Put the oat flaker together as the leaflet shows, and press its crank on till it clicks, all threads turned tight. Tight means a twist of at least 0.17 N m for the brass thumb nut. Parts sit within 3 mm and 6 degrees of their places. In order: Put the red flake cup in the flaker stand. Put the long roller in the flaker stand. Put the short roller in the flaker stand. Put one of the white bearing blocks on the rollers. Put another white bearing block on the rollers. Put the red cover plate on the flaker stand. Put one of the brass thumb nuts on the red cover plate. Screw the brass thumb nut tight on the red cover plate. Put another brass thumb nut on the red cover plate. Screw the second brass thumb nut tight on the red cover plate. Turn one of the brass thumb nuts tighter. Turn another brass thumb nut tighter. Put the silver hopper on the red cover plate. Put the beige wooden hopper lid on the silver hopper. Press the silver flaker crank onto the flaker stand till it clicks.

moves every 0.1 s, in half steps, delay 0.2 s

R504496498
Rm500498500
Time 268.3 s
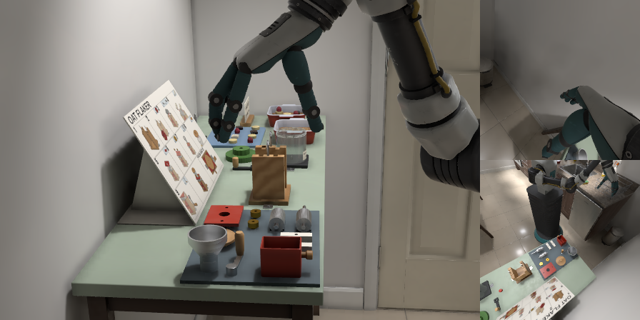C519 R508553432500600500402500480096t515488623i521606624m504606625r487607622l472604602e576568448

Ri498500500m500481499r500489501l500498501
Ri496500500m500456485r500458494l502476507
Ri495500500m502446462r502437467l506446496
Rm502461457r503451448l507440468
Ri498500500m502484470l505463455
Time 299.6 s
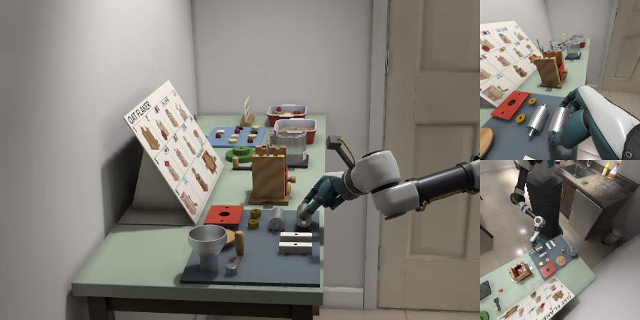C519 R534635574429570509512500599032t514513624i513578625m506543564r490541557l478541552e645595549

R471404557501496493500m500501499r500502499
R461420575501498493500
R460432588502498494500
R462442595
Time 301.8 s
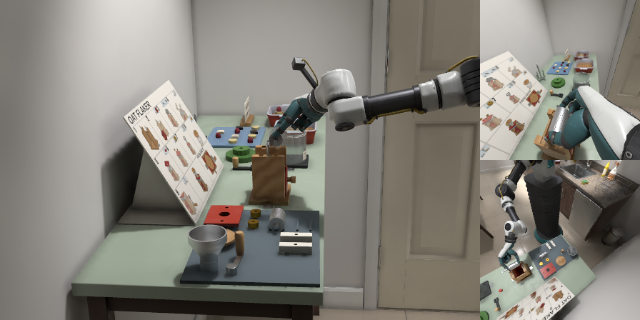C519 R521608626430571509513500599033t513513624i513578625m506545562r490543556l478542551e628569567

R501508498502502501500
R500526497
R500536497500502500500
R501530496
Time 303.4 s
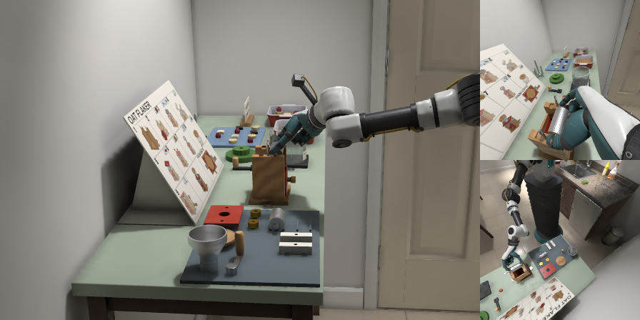C519 R521618626430571510514500599044t515506624i514587625m506543570r490541561l479540555e624577561

Rr500500502
Rr500500502l500500502
hold
R505484497r500499501l501500501
R514462493500500497500r500499501l501500501
R513440476499500492500t500496500i500504500
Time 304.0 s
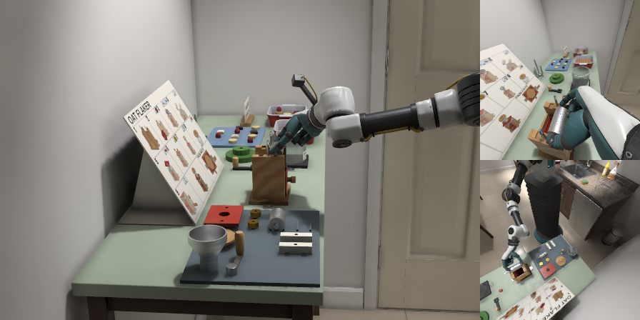C519 R521618626430571510514500599043t515507624i515587625m506543574r490541565l478539559e624577561

R504432447497500479500
R494438425495500469500t500497500
R490452414495500464500
R487472412495500461500
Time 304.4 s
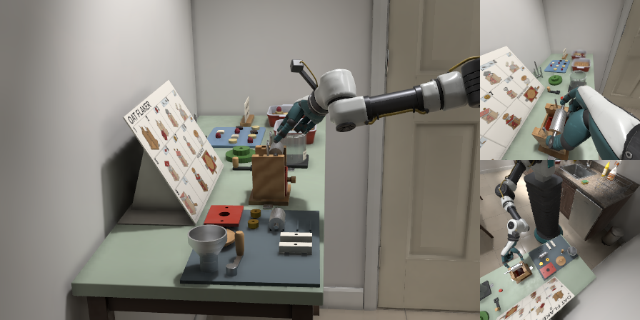C519 R522607618439578509515500599048t515504624i515590625m506543574r490540566l479539559e627569567

R486488410495500461500
R484504412495498461500
R486518413493498462500
R486534413495500464500
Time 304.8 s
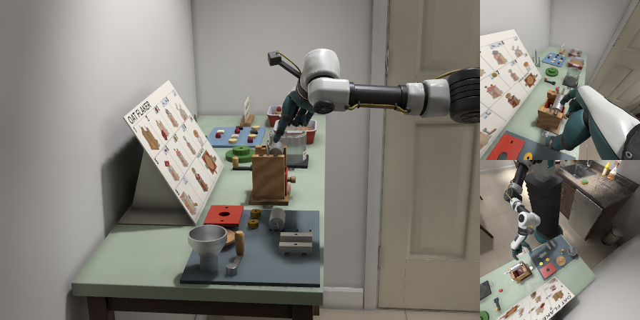C519 R521604603458590507515499599048t515503624i515590625m506543574r490540566l479539559e618575559

R489548413495500464500
R487558417496500465500
R491566425496500468500
R492564440497500473500
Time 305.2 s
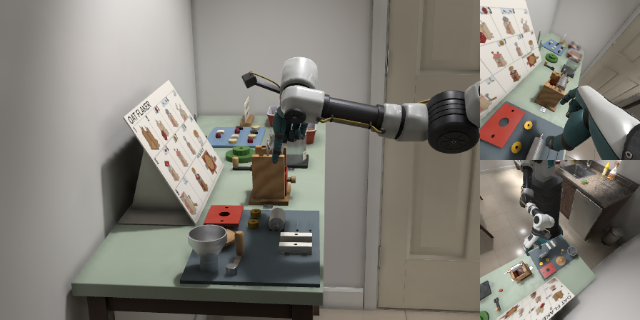C519 R518612586482598503514500599048t515503624i515590625m506543574r490540566l479539559e602583541

R496554456497500482500
R498532475499500489500
R502514489
hold
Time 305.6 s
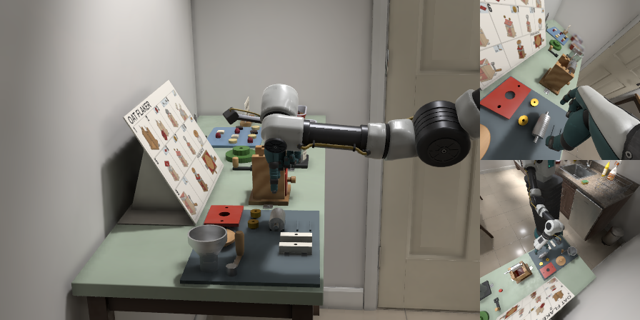C519 R517624575498600500514500599048t515503624i515590625m506543574r490540566l479539559e592585527

hold
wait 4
R504494501
hold
hold
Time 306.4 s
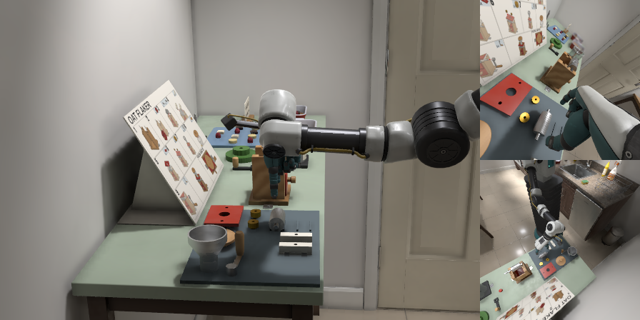C519 R517626575500600501514499599048t515503624i515590625m506543574r490540566l479539559e591585525

hold
R501522498500498500500
R503548500
R504566498
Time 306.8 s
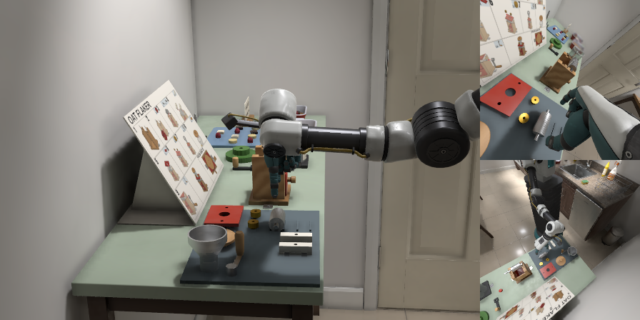C519 R517626575500600501514499599048t515503624i515590625m506543574r490540566l479539559e591585525

R503562500500498500500
R501552498
R501538498
R503520497
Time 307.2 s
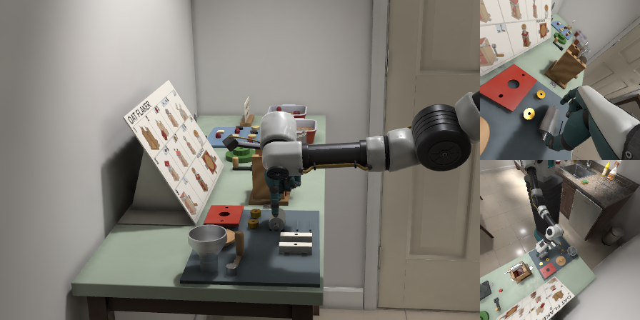C519 R517639575500600500513500599048t515503624i515590625m506543574r490540566l479539559e591585523

hold
hold
Rt500505500i500494500
hold
Rt500505500i500495500
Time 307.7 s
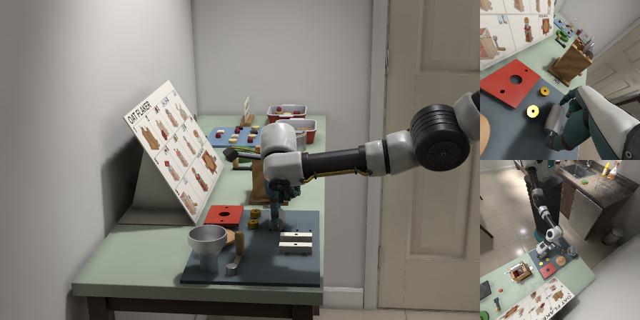C519 R517643575500600500512500599048t515504624i515590625m506543574r490540566l479539559e590585521

Rt500504500i501500500
Rt501500500i500499500
Rt501507500i501492500m500500499r500500499l500500499
Rt500507500i500491500m500500498r500500498l500500498
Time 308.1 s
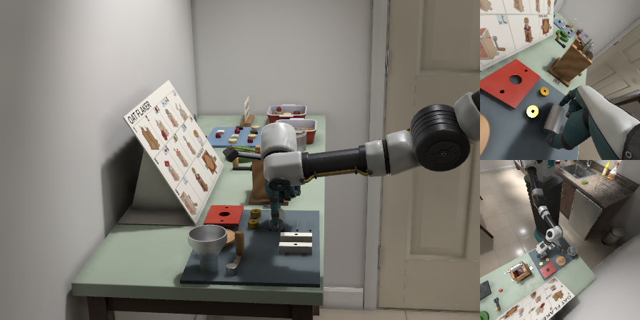C519 R517643575500600500512500599042t515508624i515586625m506543574r490540566l479539559e590585521

Rt500507500m500500497r500500497
R504496498t500509500i500492500l500500498
Rt501508499i501490499m500500498
Rt501509499i501488499r500501498
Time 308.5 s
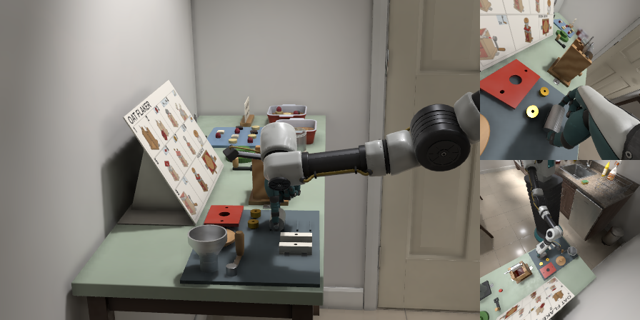C519 R517643576500600500513500599035t515513624i515581625m506543572r490540564l479539558e590585522

Rt501510499i501487499m500500498l501500499
R503484497t500511499i501486498
R503464497t500512499i501484498r500500499l500501499
R501434498t501515498i502483498m500501499r500500499l500501499
